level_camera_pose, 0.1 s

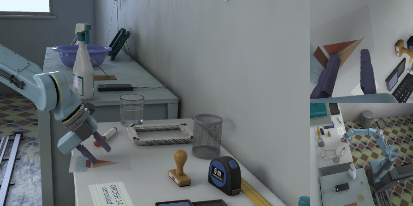R -114 367 900, 64 76 9, 76 -65 11, 35. Base. Camera 1207, 1 26 96, 100 -3 0
R472592475564576509576435511035 B500500500

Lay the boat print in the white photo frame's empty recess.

R468592474563576514574435516036
